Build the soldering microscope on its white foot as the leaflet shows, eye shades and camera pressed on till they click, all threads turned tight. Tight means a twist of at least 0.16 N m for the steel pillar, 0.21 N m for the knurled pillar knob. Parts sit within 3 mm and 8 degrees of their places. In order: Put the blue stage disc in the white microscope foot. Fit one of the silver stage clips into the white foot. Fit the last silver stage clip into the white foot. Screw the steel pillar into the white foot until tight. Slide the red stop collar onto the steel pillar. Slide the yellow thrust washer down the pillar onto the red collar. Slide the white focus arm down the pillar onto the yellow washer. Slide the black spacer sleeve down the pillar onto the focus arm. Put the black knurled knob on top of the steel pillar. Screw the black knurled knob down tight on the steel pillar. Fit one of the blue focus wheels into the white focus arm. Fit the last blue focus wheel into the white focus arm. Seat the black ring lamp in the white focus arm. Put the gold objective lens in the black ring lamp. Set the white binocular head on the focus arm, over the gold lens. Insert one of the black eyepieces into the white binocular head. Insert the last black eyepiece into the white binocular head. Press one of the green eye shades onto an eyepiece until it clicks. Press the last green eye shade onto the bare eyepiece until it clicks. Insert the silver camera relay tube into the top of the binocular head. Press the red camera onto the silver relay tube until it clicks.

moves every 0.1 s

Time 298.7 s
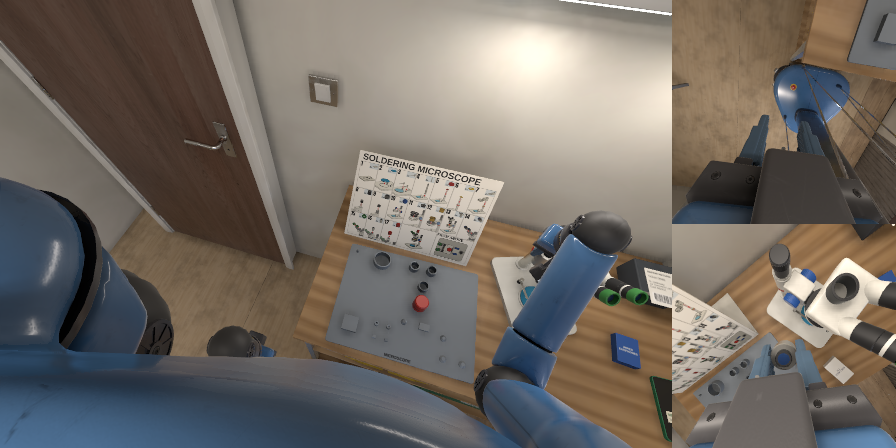C559 R624668329523594525573501431033e569649255 L452703275501600505596500471042e440626195

R542472497
R544476496500499499500
R544481496
R539490497
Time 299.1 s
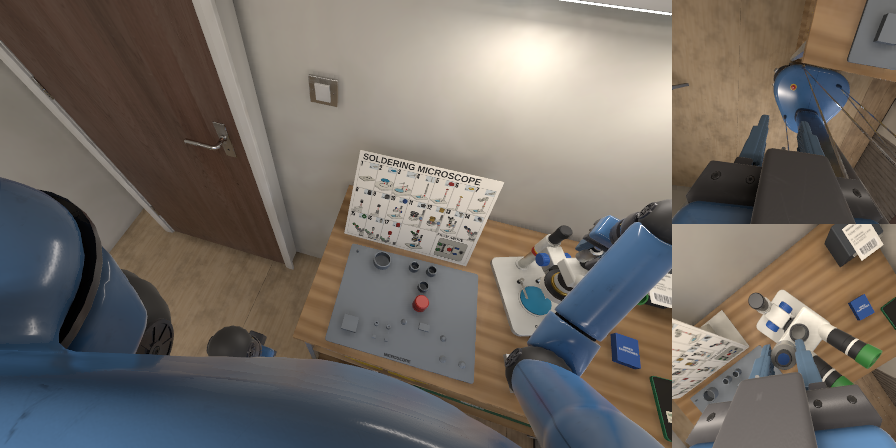C559 R643658328523594525573500432033e581644262 L452703275501600505596500471042e440626195

R530499498501500500500
R516501499
R504500499
hold
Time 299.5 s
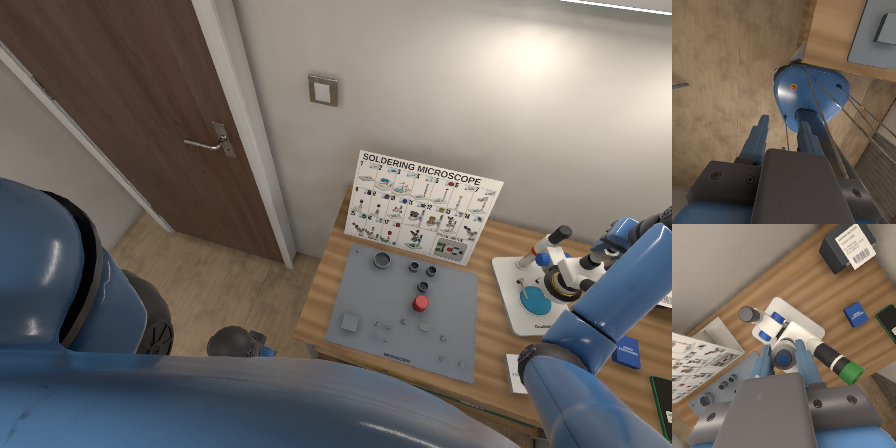C559 R649659328523594526574501432033e586641263 L452703275501600505596500471042e440626195

hold
hold
hold
R501501500
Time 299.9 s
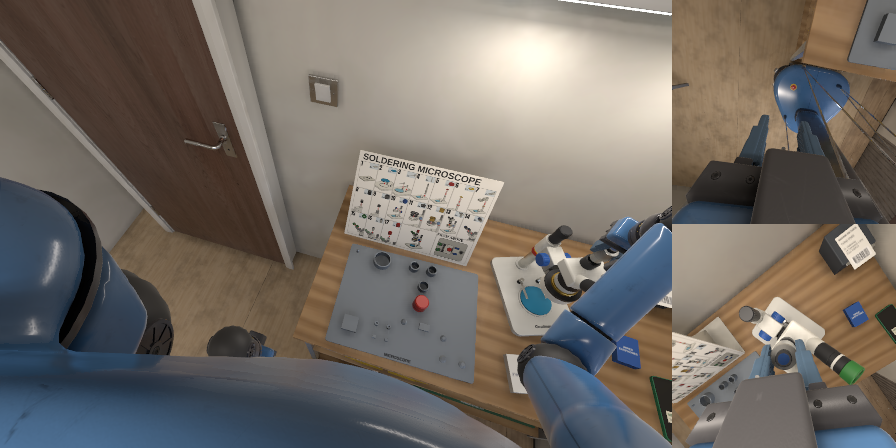C559 R649659328523594526574501432033e586641263 L452703275501600505596500471042e440626195

R501503499
R500504499
R499504499
R499504500
